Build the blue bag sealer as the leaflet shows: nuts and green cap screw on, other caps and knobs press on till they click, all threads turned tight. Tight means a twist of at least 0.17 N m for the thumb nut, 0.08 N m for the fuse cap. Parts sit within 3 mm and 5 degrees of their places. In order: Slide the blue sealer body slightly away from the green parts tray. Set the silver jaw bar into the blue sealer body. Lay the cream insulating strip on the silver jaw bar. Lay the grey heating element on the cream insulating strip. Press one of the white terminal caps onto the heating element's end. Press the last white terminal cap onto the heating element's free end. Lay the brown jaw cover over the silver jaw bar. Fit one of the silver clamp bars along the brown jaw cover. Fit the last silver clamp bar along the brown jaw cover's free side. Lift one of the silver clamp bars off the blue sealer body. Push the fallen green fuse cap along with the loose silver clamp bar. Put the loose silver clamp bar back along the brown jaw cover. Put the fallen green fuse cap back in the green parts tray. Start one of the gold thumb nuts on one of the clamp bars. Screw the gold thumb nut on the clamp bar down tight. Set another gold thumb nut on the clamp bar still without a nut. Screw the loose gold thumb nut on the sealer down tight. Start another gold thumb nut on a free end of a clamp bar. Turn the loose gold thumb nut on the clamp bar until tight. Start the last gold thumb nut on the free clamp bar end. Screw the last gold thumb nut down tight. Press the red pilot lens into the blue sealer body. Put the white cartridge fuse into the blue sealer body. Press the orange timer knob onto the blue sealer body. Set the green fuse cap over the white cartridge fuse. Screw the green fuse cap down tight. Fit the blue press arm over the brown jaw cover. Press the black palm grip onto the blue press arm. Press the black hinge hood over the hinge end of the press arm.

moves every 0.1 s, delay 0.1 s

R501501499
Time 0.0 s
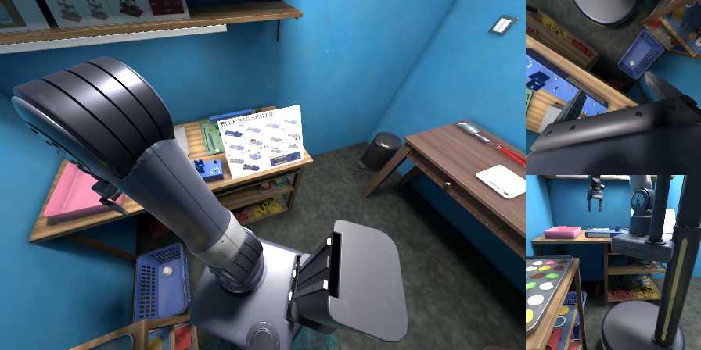C553 R397631325501600500470500405110e462528287 E427553

R501498498
R501491498e492494506
R501482498e492485506
R501476498e492481506
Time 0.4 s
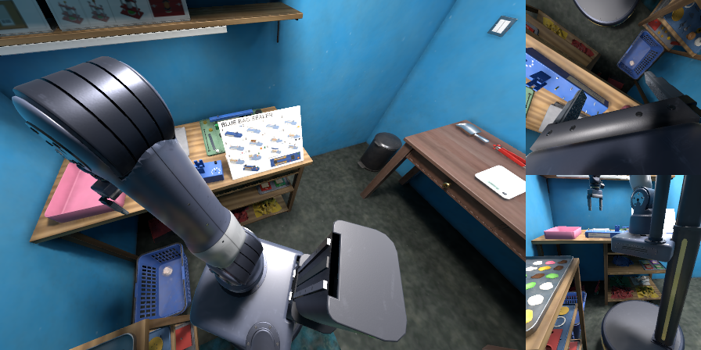C553 R397630325501600499470500405110e462528287 E427553

R501476498e493482506
R500478498e492483506
R500480499e491483507
R501485499e489484508
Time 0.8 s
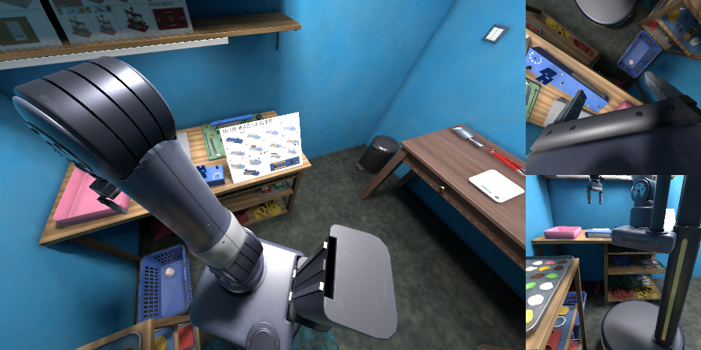C553 R397629325501600499470500405110e463527287 E427553

R501492498e488489509
hold
hold
hold
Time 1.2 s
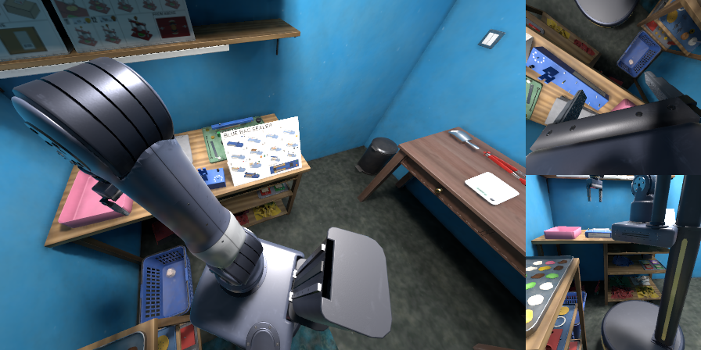C553 R397631325501600499470500405110e462528287 E427553

hold
hold
B501498496
B503495488
B505491477
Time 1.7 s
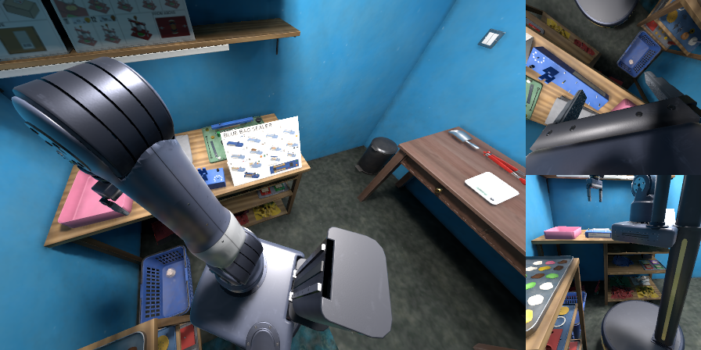C553 R397631325501600499470500405110e462528288 E427553

B507486467
B509482457
B510478448
B511475440
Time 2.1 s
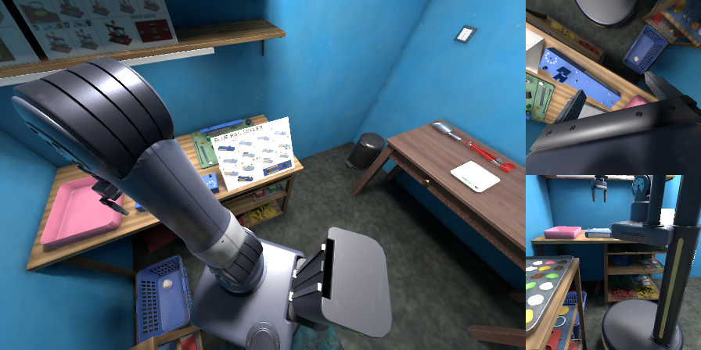C553 R397631325501600499470500405110e462528290 E427553

B513473435
B514470428
B514468424
B515467421
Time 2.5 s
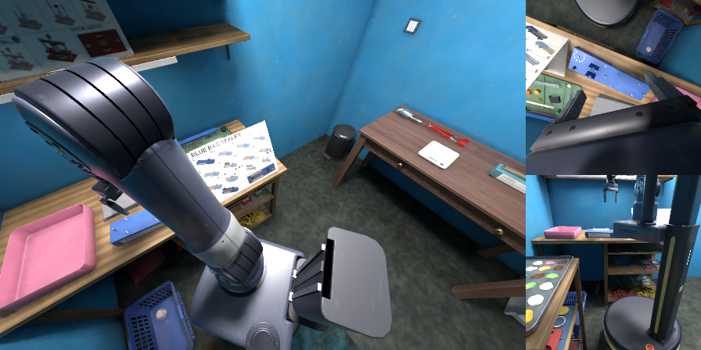C553 R397631325501600499470500405110e462528290 E427553

B515467420
B514467420
B514467423
B515467424
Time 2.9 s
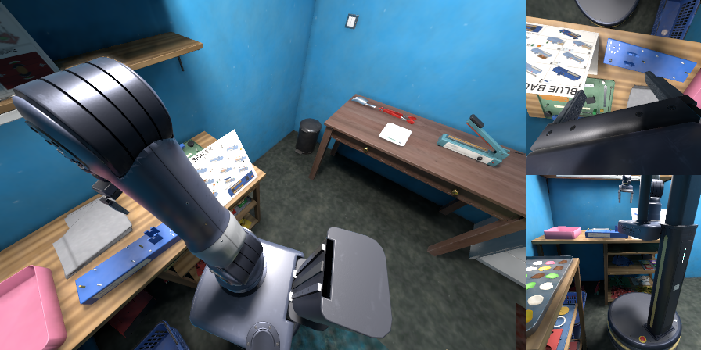C552 R396630328500600500470500405110e458528296 E427553

B514470428
B513473434
B512475441
B511478448
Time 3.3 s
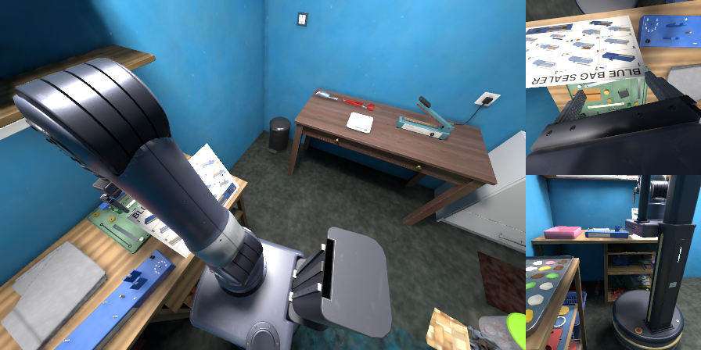C552 R395631328501600499470500405110e458528295 E427553

B509482456
B507486466
R501499499 B504490477
B502495487
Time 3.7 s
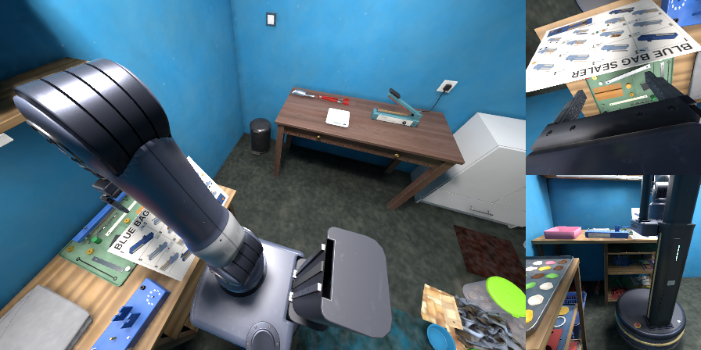C552 R395631328501600499470500405110e458528293 E427553

hold
hold
hold
hold
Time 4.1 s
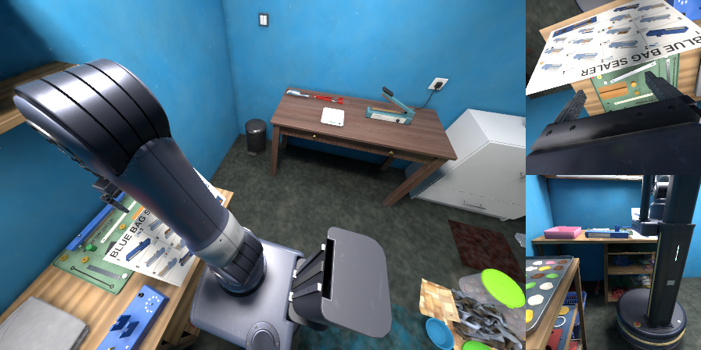C552 R395631328501600499470500405110e457528293 E427553

E501500
E512500
E535501
E565503
E596504
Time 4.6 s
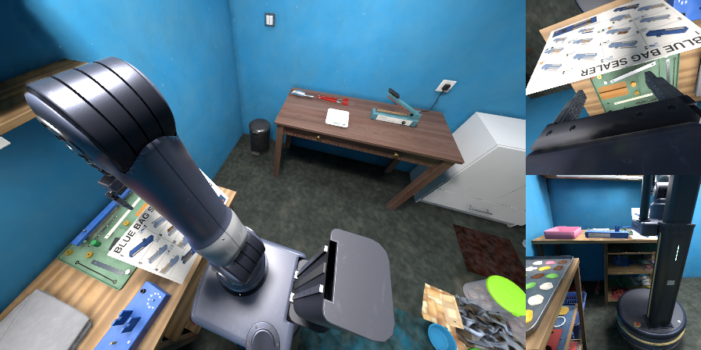C552 R403631336501600499462500407110e462528296 E432553

E623505
E644505
E657506
E660506
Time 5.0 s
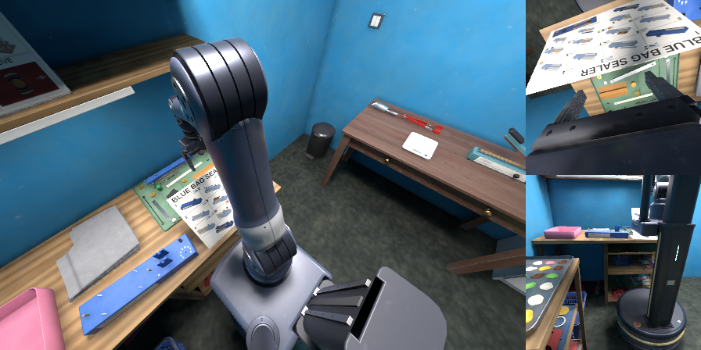C554 R468630371500600499421500439110e499528306 E462554

E654506
E639505
E617504
E589503
